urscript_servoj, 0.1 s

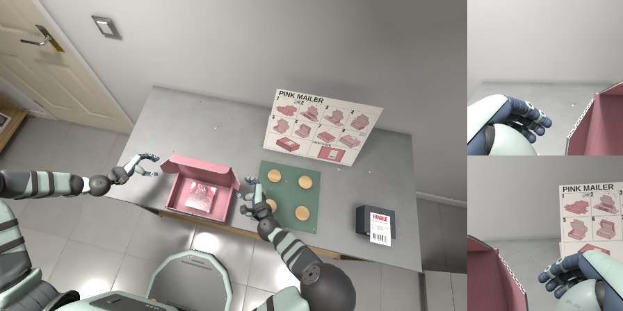R joints 129 34 -2 119 -34 24 -3, 526 -184 998, 24 74 -63, 95 -32 -2, 50, tips 13 8 105, 18 70 106, 3 70 105, -11 70 102. L joints 128 29 0 120 -34 28 1, 524 158 998, 23 -74 -63, -95 -32 3, 49, tips 13 -8 105, 17 -70 106, 4 -71 106, -10 -70 102. Torso joints 787. Base. Camera 301 -204 1819, 38 10 -92, 24 -97 0
servoj([2.2548, 0.5979, -0.0267, 2.0709, -0.5849, 0.4223, -0.0511]) # right
rq_move(97) # right
set_thumb([0.013, 0.008, 0.105]) # right
set_index([0.018, 0.070, 0.106]) # right
set_middle([0.003, 0.070, 0.105]) # right
set_ring([-0.011, 0.070, 0.102]) # right
servoj([2.2401, 0.4998, -0.0082, 2.0949, -0.5926, 0.4955, 0.0104]) # left
rq_move(99) # left
set_thumb([0.013, -0.008, 0.105]) # left
set_index([0.017, -0.070, 0.106]) # left
set_middle([0.004, -0.071, 0.106]) # left
set_ring([-0.010, -0.070, 0.102]) # left
set_torso([0.787])
set_base([0.000, 0.000, 0.0000])

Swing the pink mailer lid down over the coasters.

servoj([2.2498, 0.5905, -0.0514, 1.9668, -0.6207, 0.2194, -0.1113]) # right
set_thumb([0.013, 0.007, 0.104]) # right
set_index([0.018, 0.071, 0.105]) # right
set_ring([-0.010, 0.071, 0.102]) # right
servoj([2.2343, 0.5030, -0.0411, 1.9916, -0.6386, 0.2888, -0.0654]) # left
rq_move(97) # left
set_thumb([0.013, -0.009, 0.105]) # left
set_index([0.017, -0.071, 0.106]) # left
set_ring([-0.010, -0.071, 0.102]) # left
set_base([0.000, 0.000, 0.0003])
